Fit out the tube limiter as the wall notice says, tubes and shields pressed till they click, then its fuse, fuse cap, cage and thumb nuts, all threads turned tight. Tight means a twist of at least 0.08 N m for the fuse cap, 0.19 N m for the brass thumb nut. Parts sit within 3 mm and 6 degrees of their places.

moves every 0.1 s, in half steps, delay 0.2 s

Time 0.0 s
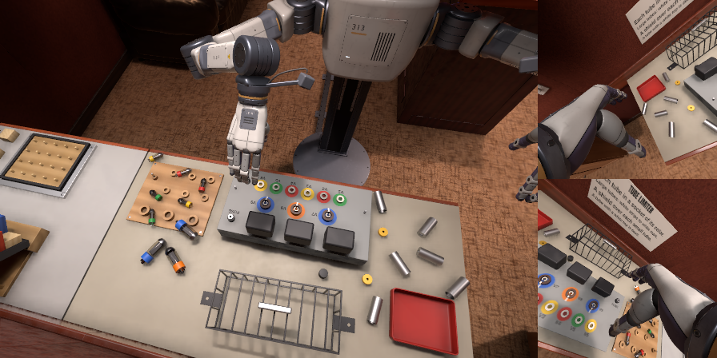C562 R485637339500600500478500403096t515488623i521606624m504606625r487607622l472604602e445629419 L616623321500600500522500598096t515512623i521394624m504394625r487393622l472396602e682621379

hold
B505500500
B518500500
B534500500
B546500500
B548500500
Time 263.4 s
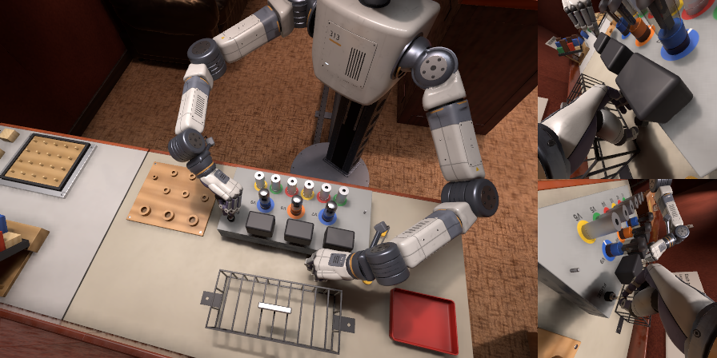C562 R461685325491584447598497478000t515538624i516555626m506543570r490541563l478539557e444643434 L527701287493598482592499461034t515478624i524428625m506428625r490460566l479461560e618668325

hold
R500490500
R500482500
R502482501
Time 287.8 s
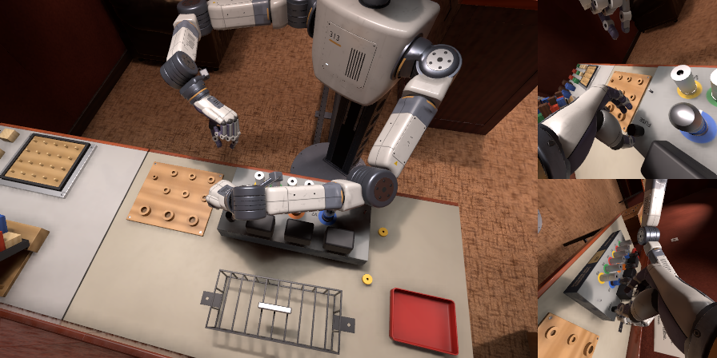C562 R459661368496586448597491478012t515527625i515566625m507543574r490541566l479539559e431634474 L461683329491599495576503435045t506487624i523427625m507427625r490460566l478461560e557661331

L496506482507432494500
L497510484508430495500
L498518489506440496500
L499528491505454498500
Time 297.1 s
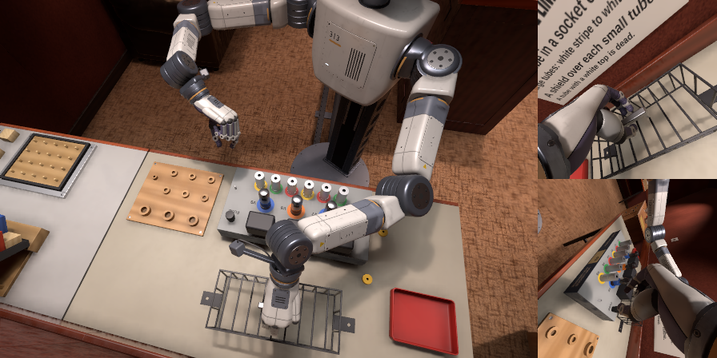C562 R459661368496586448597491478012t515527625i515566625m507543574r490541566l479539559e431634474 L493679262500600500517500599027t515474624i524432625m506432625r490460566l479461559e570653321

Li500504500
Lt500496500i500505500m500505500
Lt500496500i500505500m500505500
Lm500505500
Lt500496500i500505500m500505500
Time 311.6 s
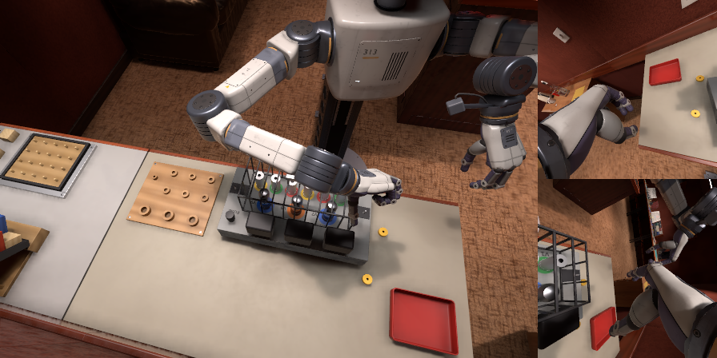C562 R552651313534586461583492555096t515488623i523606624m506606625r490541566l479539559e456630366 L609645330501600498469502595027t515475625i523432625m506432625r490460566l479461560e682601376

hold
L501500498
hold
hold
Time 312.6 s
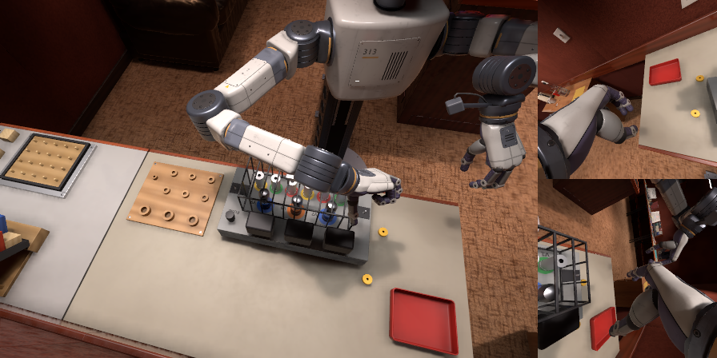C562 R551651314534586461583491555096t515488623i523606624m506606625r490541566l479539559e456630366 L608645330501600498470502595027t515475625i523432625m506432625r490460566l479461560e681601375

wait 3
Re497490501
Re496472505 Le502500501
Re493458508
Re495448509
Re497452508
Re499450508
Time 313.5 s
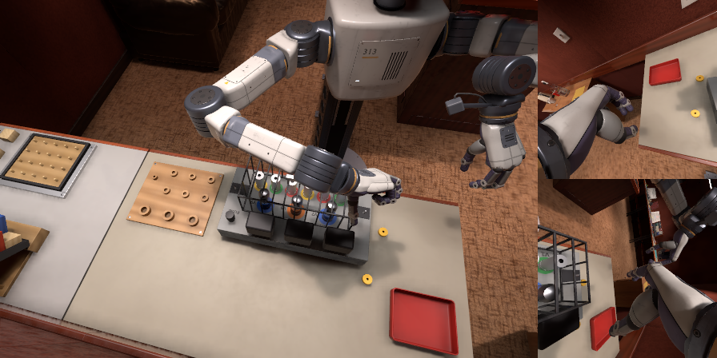C562 R551651314534586461583491555096t515488623i523606624m506606625r490541566l479539559e455623367 L608645330501600498470502595027t515475625i523432625m506432625r490460566l479461560e681601375

Re502452507
hold
Re501482503
hold
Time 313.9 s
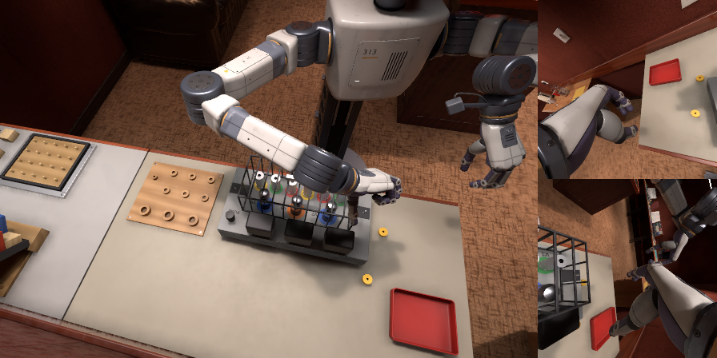C562 R551651313534586461583491555096t515488623i523606624m506606625r490541566l479539559e455615369 L608645330501600498470502595027t515475625i523432625m506432625r490460566l479461560e681601375

hold
hold
hold
hold
hold
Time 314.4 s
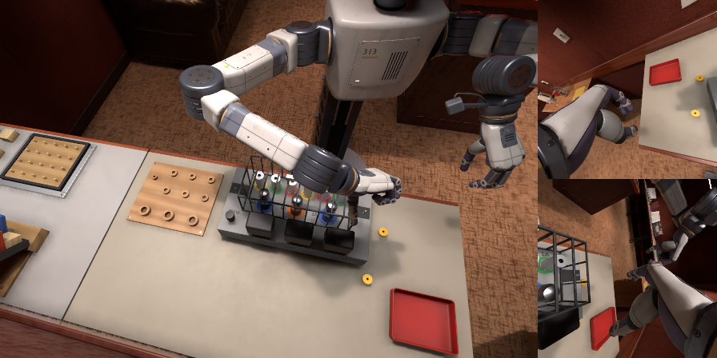C562 R551651314534586461583492555096t515488623i523606624m506606625r490541566l479539559e455614369 L608645330501600498470502595027t515475625i523432625m506432625r490460566l479461560e681601375

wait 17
R513524500502492505500t500506502i500496501m500496500
R527548501506482513500t500518502i500486501m500487500
R542576502511466523500i500486500m500487500e568504442
R549584501512456530500t500511500i500489500m500487500
R551586501513450535500t500510500i500489500m500488501
R548582503514450537500t500512500i500487500m500488500
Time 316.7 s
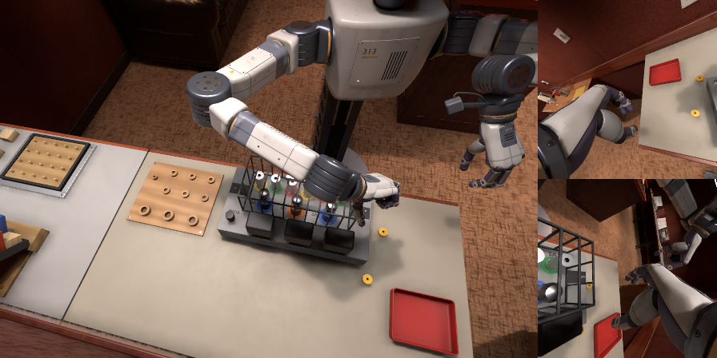C562 R556661314531590470575497566072t515505625i523591625m506593625r490541566l479539559e466615360 L608645330501600498470502595027t515475625i523432625m506432625r490460566l479461560e681601375

R545578504514448537500t500512500i500489500m500488500
R545576504515448535500t500505500e641522447
R548580503515448535500t501503500m500498500e649524461
R548582503514450537500t500502500i500496500m500496500
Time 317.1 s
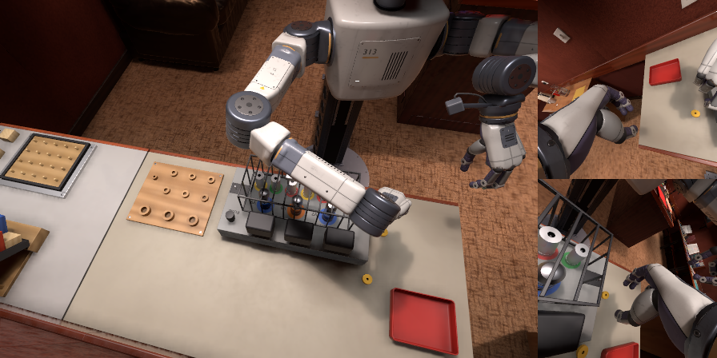C562 R565677315516598487548504587045t515517625i523577625m506578625r490541566l479539559e490620348 L608645330501600498470502595027t515475625i523432625m506432625r490460566l479461560e681601375

R549588505513452535500t500500499i500499500m500499500
R547586505511458529500t500505499i500496499m500496499r500500499l500500499
R537576505507470522500t500502500i500499500m500499500r500499500l500499500
R523558502503482514500t500506500i500497500m500497500r500500499l500500499e574560512
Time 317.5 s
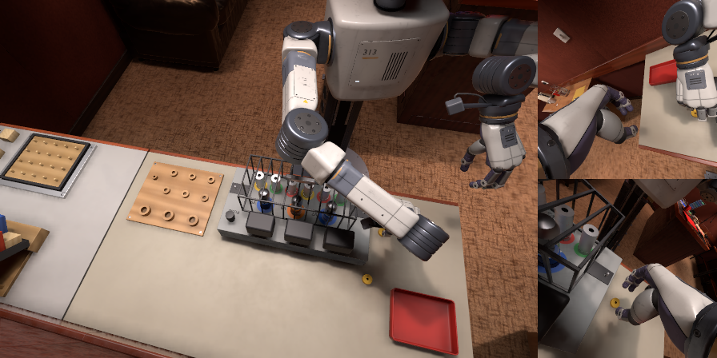C562 R573693316496600499517502599040t515519624i523574625m506574625r490541566l479539559e520629344 L608645330501600498470502595027t515475625i523432625m506432625r490460566l479461560e681601375

R508534501t500499500i500501500m501501500r500500501l500500501
Rt500499500i501500500m501500500
Ri500501500
hold
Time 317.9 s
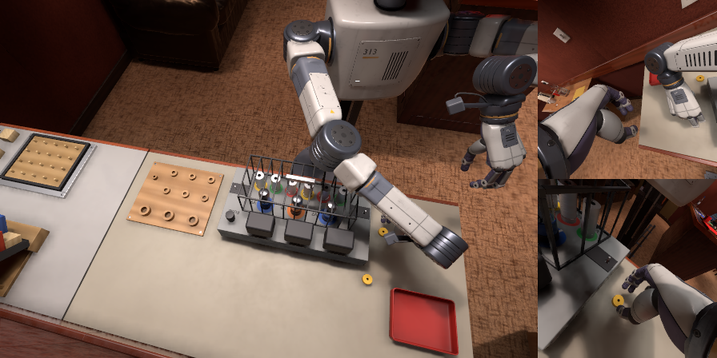C562 R577703317487599501505500600035t515523624i523572625m506573625r490540566l479539559e530637346 L608645330501600498470502595027t515475625i523432625m506432625r490460566l479461560e681601375

hold
R500518500
R497534501e504532501
R496542501e502540505
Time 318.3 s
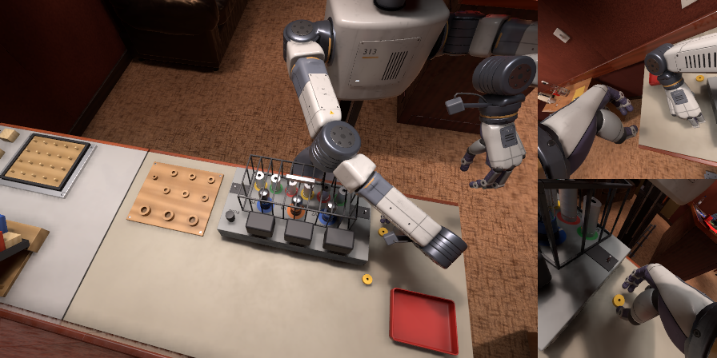C562 R577703317487599500505501600036t515522624i523572625m507573625r490540566l479539560e530637346 L608645330501600498470502595027t515475625i523432625m506432625r490460566l479461560e681601375

R496534501
R498520499
hold
R500502500
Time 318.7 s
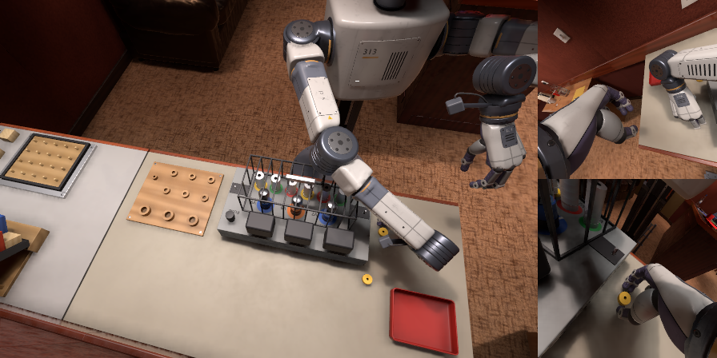C562 R576710317487599500505500600036t515522624i523572625m507573625r490540566l479539560e530643346 L608645330501600498470502595027t515475625i523432625m506432625r490460566l479461560e681601375

hold
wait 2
Rt500505500i500496500m500495500 Lt500504500i500496500m500496500
hold
Ri500496500m500495500
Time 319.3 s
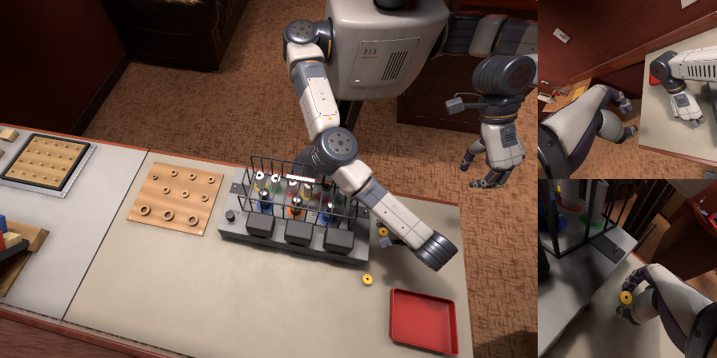C562 R576710317487599500505501600034t515523624i523572625m507571625r490540566l479539560e530643347 L608645330501600498470502595029t515475625i523431626m506431625r490460566l479461560e681601375

Rt500504500i500496500m500495500
Ri500496500m500495500
Rt500504500i500495500m500495500
Rt500499500i500495500m499500500
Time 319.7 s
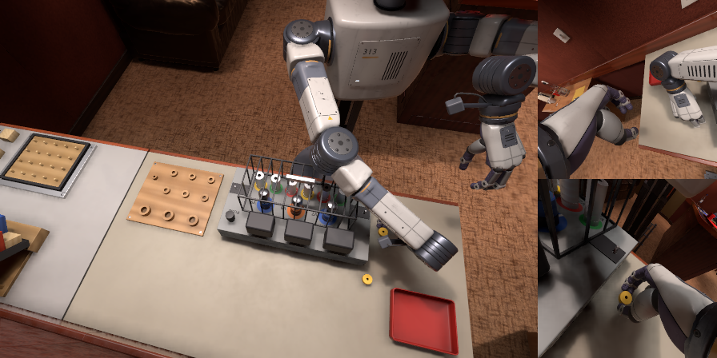C562 R576710317487599500505501600023t515528624i523566625m507565625r490540566l479539560e530643347 L608645330501600498470502595035t515479625i524428626m506428625r490460566l479461560e681601375

Ri500495500
Ri500497500
Rt501507499i500499499m500497499r500500499l500500499
R500496500t501509498m500496499r500500497l501500497
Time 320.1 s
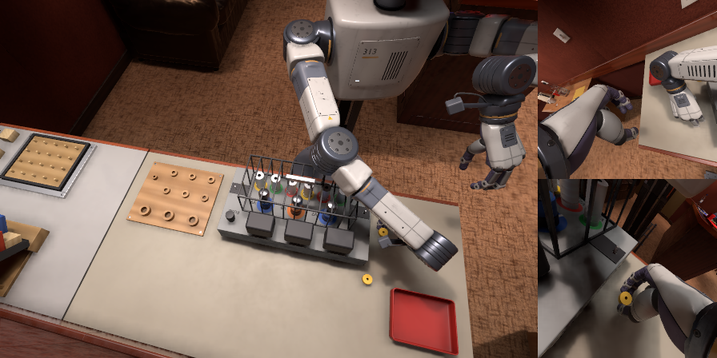C562 R576710317487599500505501600022t515526625i524561626m506565625r490540566l479539560e530643347 L608645330501600498470502595035t515479625i524428626m506428625r490460566l479461560e681601375

R501468503t500507499
R501434504i500498500r500500497l501500497
R500396517t500506499m500495499r500500497
R497376531i499497499m500495498r500500497l500500498e447434489
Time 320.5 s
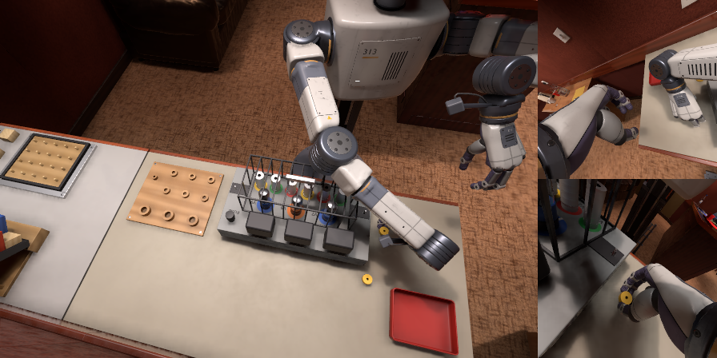C562 R576705317487599500505501600020t515529624i524562625m506564625r490540563l479539557e528640346 L608645330501600498470502595035t515479625i524428626m506428625r490460566l479461560e681601375

R497366544500510500500t501508498i499497499r500500497l500501498e438428490 Le500496500
R497366550502522501500t501509498i499497499m500495498r500500497l500501498e436430496
R490370556502538501500t501510497i500496499m500495498l500501498e418432502
R479374558502548501500r500501498l500501498e405436508
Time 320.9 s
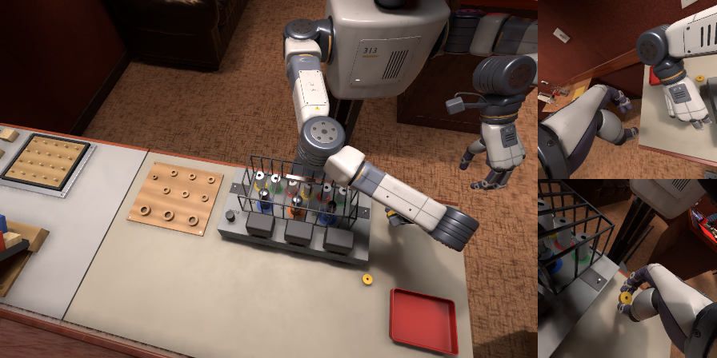C562 R576681325487599500511501599019t515529624i523562625m506564625r490540559l479540554e517627344 L608645330501600498470502595035t515479625i524428626m506428625r490460566l479461560e681600375

R452386561500556500500l500501498e376444519
R426402562501560498500t500509498m500494498r499501498e352454533 L496502499
R400430559503566499500e332468551 L488512491500504500500
R385452554503570499500e325478572 L477524481500508500500
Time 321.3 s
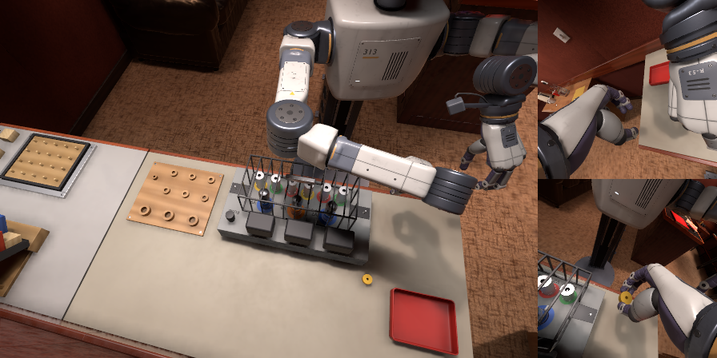C562 R568659336488599504543502590018t516529624i524562625m506564625r490541557l478541552e495616347 L608645330501600498470502595035t515479625i524428626m506428625r490460566l479461560e681600375

R377476546503572499500r500502499l500501499e327496590 L464540465500514500500
R374488541503572499500e335504608 L453552455501520498500
R376498538502570501500e352512620 L445560448501528498500
R377498534500570500500e368514633 L443562447500532500500
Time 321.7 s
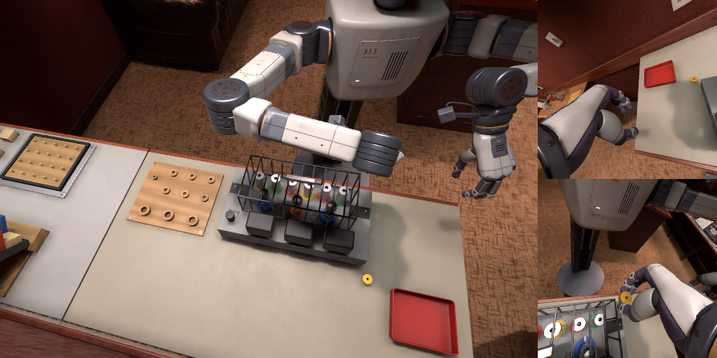C562 R546652346492599509579501562019t515529624i524561625m506564625r490543556l478542551e463614363 L602651324501600498477502597035t515479625i523428626m506428625r490460566l479461560e677603371

R381498533500570500500 L443562445500536500500
R383500534500570500500 L445562448500538500500
R383500536502570501500 L443562445500542500500
R381500533500568500500 L443562447499542502500
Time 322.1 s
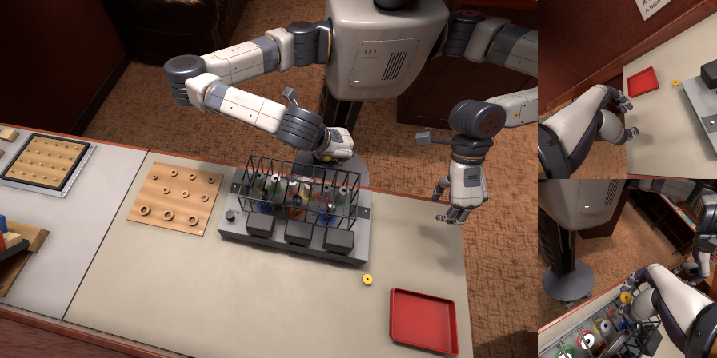C562 R523652353497599512598501520019t515529624i524561625m506564625r490543556l478542550e439618389 L591663314501600499500501600035t515479625i523428626m506428625r490460566l479461560e671610364

R379500534500570500500 L441564445499542502500
R378500536500570500500 L441564445500542500500
R377500538500570500500 L443562445500542500500
R374500537499568502500e503558642 L443562445500542500500e455536477
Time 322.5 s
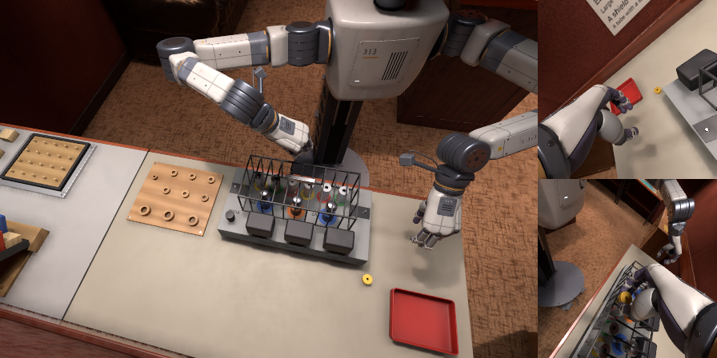C562 R500652359503599512596500474019t515529624i524561625m506564625r490543556l478542550e429627420 L580675304501600499527500596035t515479625i523428626m506428625r490460566l479461560e664619358

R369508533501568503500 L443562445499540502500
R367518526502566501500 L443562445499538502500
R373544509500564500500 L443564445500534500500
R389568489500560500500e524526575 L445562446500532500500
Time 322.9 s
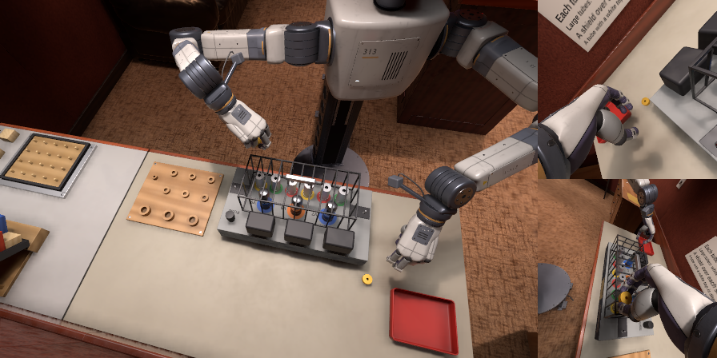C562 R476654365508599509575500434019t515529624i524561625m506564625r490543556l478542550e431637446 L569687293501600500552500586035t515479625i523428626m506428625r490460566l479461560e654627354

R429594461499554502500 L451558452500524500500
R465610438499548502500 L459552460499518502500
R496612430499534502500 L472544473499512502500
R507602434499520502500 L483534483
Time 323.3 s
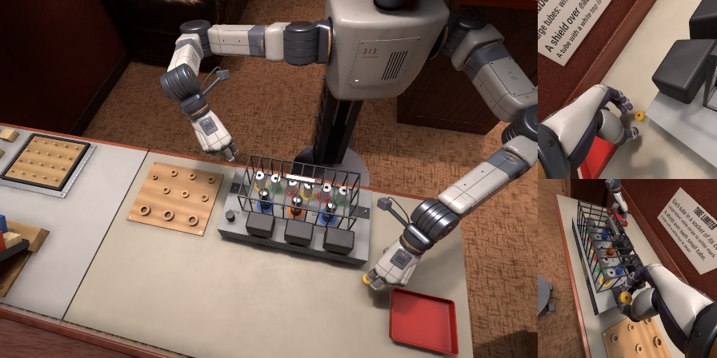C562 R460669360511599506546500411019t515529624i524561625m506564625r490543556l478542550e434640456 L560698284501600500566499575035t515479625i523428626m506428625r490460566l479461560e641636351

R511580453499508502500e488492464 L494518493
R509558469e491496471 L497506497
R507530486
hold
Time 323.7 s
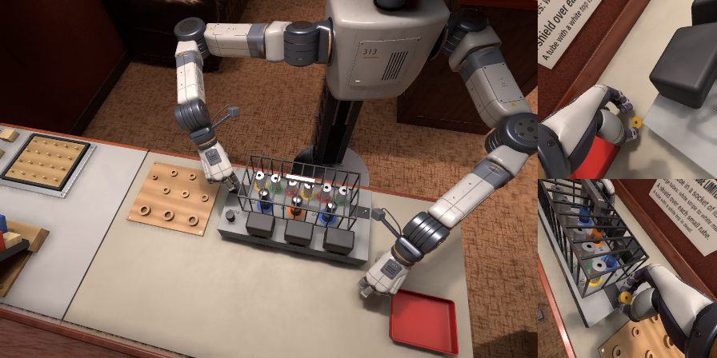C562 R461686350511599506537501407019t515529624i524561625m506564625r490543556l478542550e432637450 L558703282501600500568500573035t515479625i523428626m506428625r490460566l479461560e638639350

R503502499
hold
hold
hold
R503498499497500501500 L504518501
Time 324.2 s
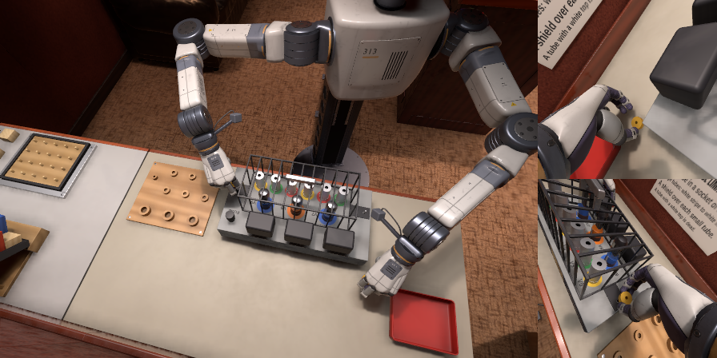C562 R462687350511599505538501407019t515529624i524561625m506564625r490543556l478542550e432637449 L558703282500600500568500574035t515479625i523428626m506428625r490460566l479461560e637639350

R506498500497500503500 L506534502502502501500
R506500500496500505500 L506544502
R506500500 L502534501
R504504501 L499520502
R502508501 L497508501
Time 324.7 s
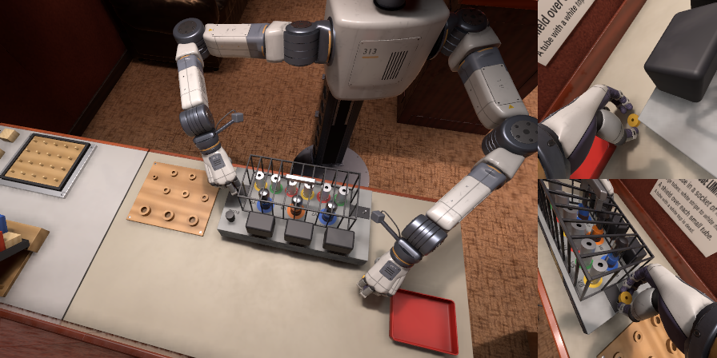C562 R463687349509600503538500407019t515529624i524561625m506564625r490543556l478542550e432637450 L558708282500600501568499573035t515479625i523428626m506428625r490460566l479461560e637643351

R499510502
R500510500499500502500
hold
Rt502509498i499497499m500494497
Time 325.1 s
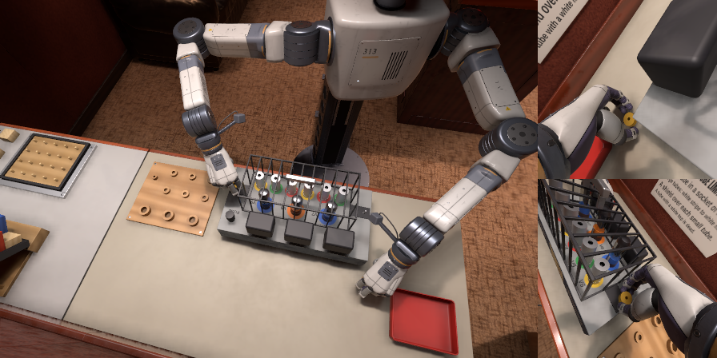C562 R463688350508600503538500407019t515529624i524561625m506564625r490543556l478542550e432637450 L558710283500600501568499573035t515479625i523428626m506428625r490460566l479461560e637644351

hold
hold
hold
Lt500492500i500505500m500505500
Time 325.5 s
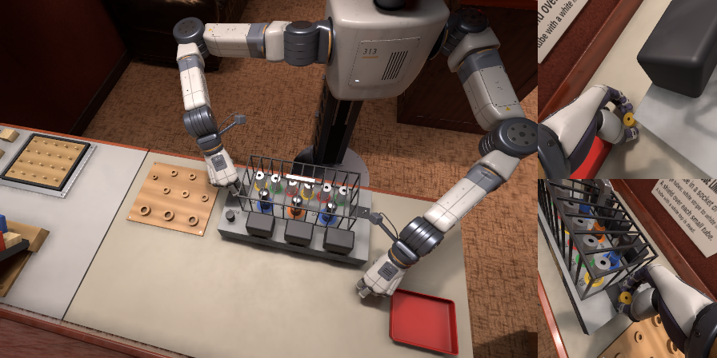C562 R463689350508600503538500407019t517529624i524561625m507563625r490543556l478542550e432637450 L558710283500600501568499573035t515479625i523428626m506428625r490460566l479461560e637644351

Rt499510497
Lt500492500i500506500m500505500
Lt500494499i500506500m500505500
Lt500494499i500506500m500505500
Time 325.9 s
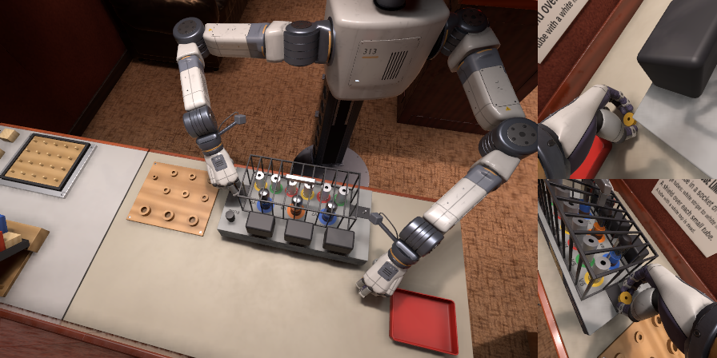C562 R463689350508600503538500407019t516529624i524561625m507563625r490543556l478542550e432637450 L558710283500600501568499573025t515472625i524433626m506432625r490460566l479461560e637644351

Lt500497499i500501499m500501499
Lt501492498i500502499m500502499r500500499l500500499
Lt501488496i499504498m500504498r500500497l500500497
R500502500 L500484500t501489497l501500497e501482496
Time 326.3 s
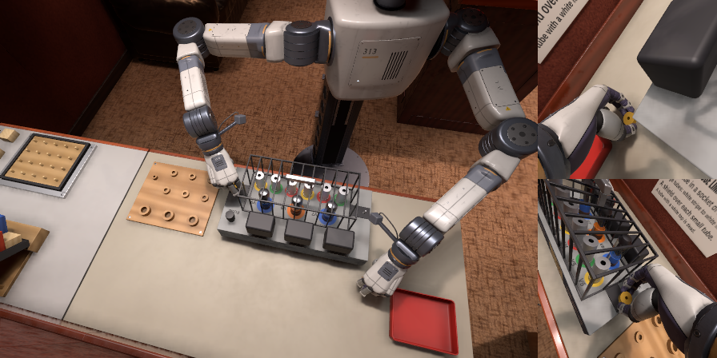C562 R463689350508600503538500407019t516529624i524561625m507563625r490543556l478542550e432637450 L558710283500600501568499573021t515470625i524435626m506434626r490460566l479461559e637644351

R500508500501500498500 L500458500i499506499m500506498r500500497
R499512502 L502422507500490500500r500500497l501499498
R499514502 L502394524500472500500l500500498
R499510502500508500500 L502386546500454500500r500500497l500500498
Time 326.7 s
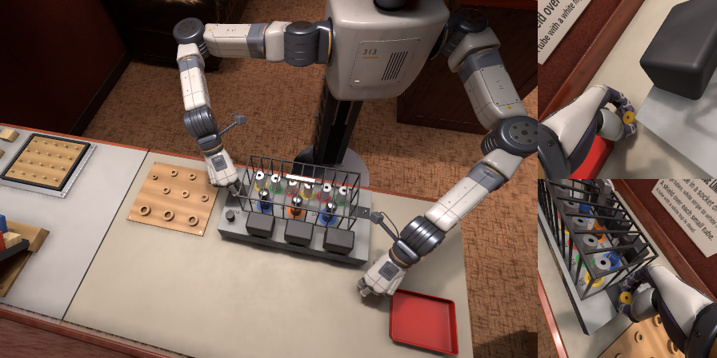C562 R463690350508600503538500407019t516529624i524561625m507563625r490543556l478542550e432637450 L558706282500600501568500573019t515469624i524435626m506434625r490460562l479461556e638639350

R500504500500522500500 L502398569500442500500l500500498
R500502500500534500500 L502430588500436500500r500499497l500499498
R500502500500540500500 L502458601500432500500e503448503
R500502500500540500500e503502510 L503480610501432498500e489460500
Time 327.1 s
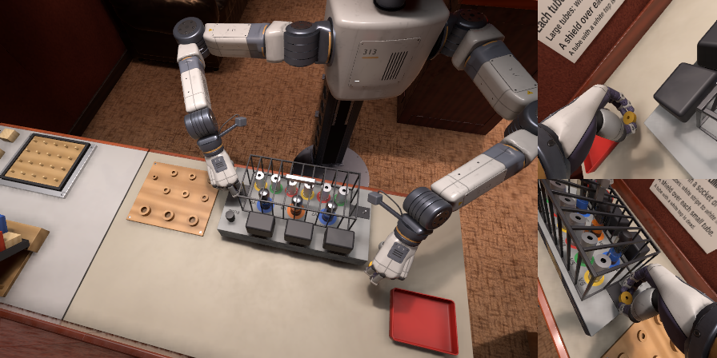C562 R463691350509600502530500405018t515529624i524561625m507564625r490543556l478542550e432636451 L559686292500600500543500590019t515469624i524436626m506434625r490460559l479460553e644624351

R500504500500540500500 L502494618503434499500i499505498r499499499l500499499e471468498
R498504499500540500500t502508498i500498499m499494498 L503504620503438499500
R498504499500540500500t502509498 L502508611501448498500
R500502500500532500500t502509498 L503518586501464498500r500499499l500499499
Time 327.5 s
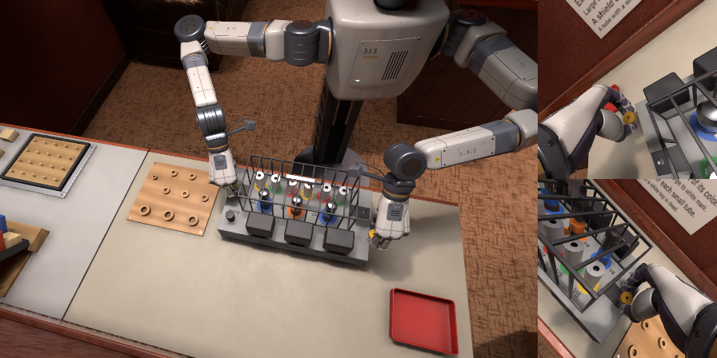C562 R463691350509600500504499400018t514529624i524561625m507564625r490543556l478542550e433637453 L559682313499600500501500600019t515469624i524436625m506434625r490459557l478459552e641618351

R500502500500518500500 L501530549503482499500
L499532519
L499520504503498499500
hold
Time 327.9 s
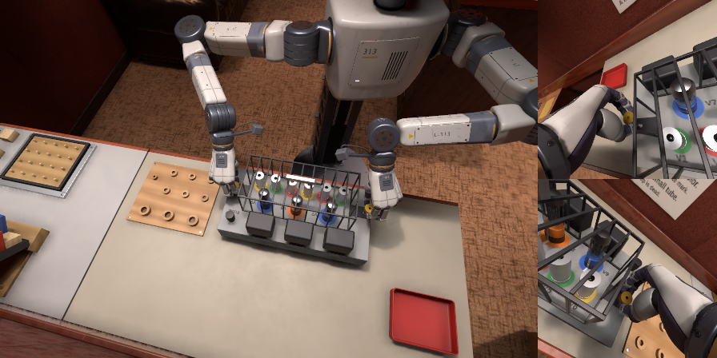C562 R463691349509600498486499401018t515529624i524561625m506564625r490543556l478542550e433637452 L560685327499600499480501598019t515469624i524436625m506434625r490458556l478458551e637621350

L499502502
hold
hold
hold
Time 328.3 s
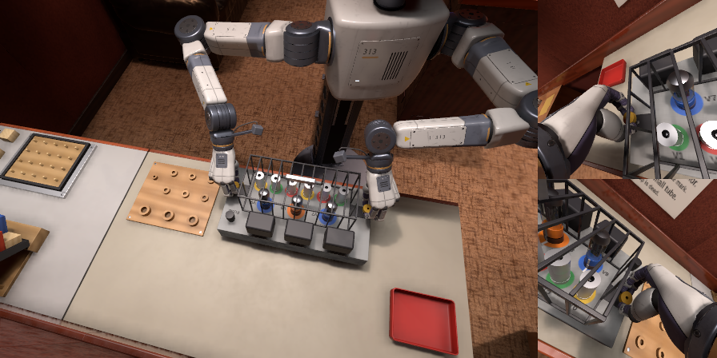C562 R463691349509600498486499401018t515529624i524561625m506564625r490543556l478542550e433637452 L560687328500600500480500598019t515469624i524436625m506434625r490458556l478458551e636621350

Rt501507499i499498500m500495499
Rt500502500i500499500m500498500
Rt500499500i500501500m500501500
Rt500497500i500503500m500503500
Rt500495500i500505500m500505500
Rt500493500i500508500m500507500r500498504l500498504
Rt500496500i500507500r500499504l500499503
Rt500498500r500498507l501498505
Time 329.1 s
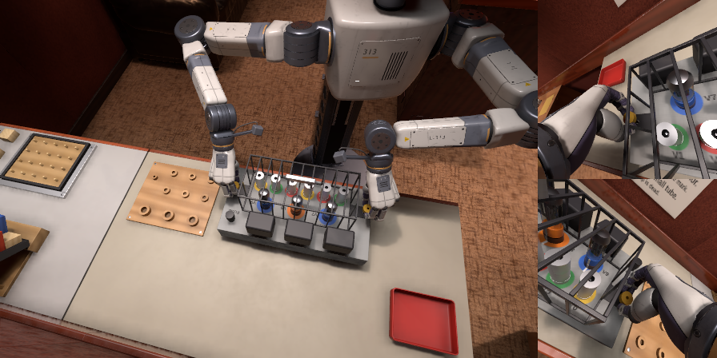C562 R463692349509600498486499401027t515525624i524565625m506568625r490543556l478542551e433637452 L560687327500600500480500598019t515469624i524436625m506434625r490458556l478458551e636621350

Ri500502500r500499504l501499502
Rr500501503l500500502
R498500499500504500500r500500502l500500502
R496498499500520500500r500500502 L500500500501500498500
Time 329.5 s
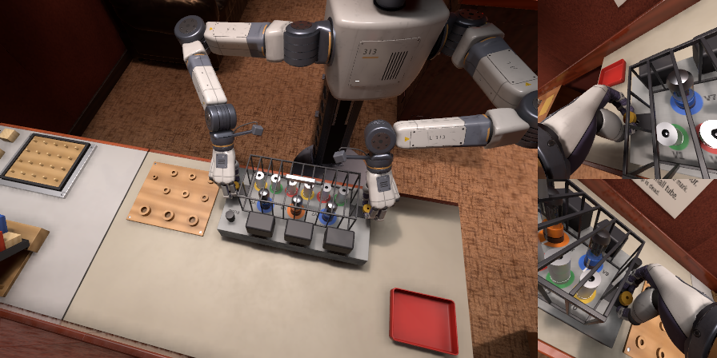C562 R463692349509600498486499401036t515521624i524571625m506572625r490541563l478540556e433637452 L560687327500600500480500598019t515469624i524436625m506434625r490458556l478458551e636621350

R495496496500534500500 L499502502501500496500
R496496488500530500500r500500502l500500502 L499502504499500496500
R499498478r500499501 L499502504499500496500
R506500472r500499501l501500501 L499506502
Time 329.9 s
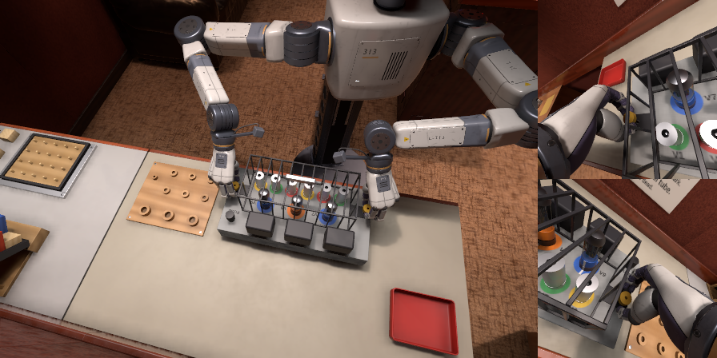C562 R462691349509600497473499404036t515521624i524572625m506572625r490541565l478540558e432637450 L560687328501600500480500598019t515469624i524436625m506434625r490458556l478458551e635621350

R508500471i500501501l501500501 L500510500501500498500
R507500469500500500500 L500514500
R499500468t502508499 L501512498
R488500470t501511499
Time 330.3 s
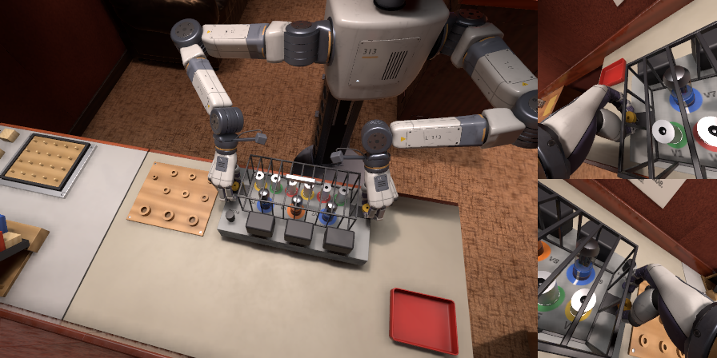C562 R463691345509600497469500405044t514514625i524572625m506572625r490540566l479539559e430635444 L559688328503600500480501598019t515469624i524436625m506434625r490458556l478458551e634622350

R477500477t499513499
R469500486t496512498
R468502501t493508498e503510516
R471502515t493503499
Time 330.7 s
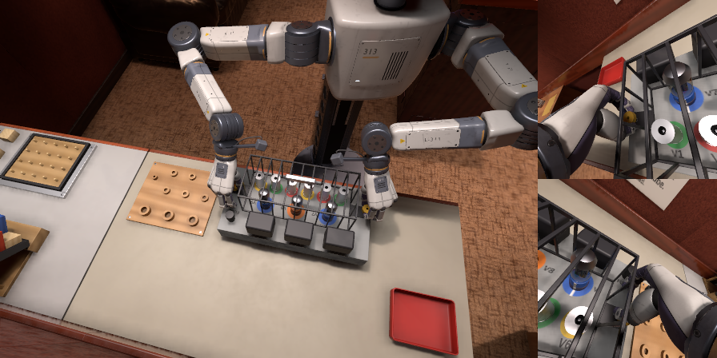C562 R462691340509600497469500405035t521523624i524573626m506572625r490540566l479539560e430634440 L560690328503600500480500598019t515469624i524436625m506434625r490458556l478458551e634623350

R482500521t495499500
R490500526t497496501
R501500526t500494501
R512502526t502493502
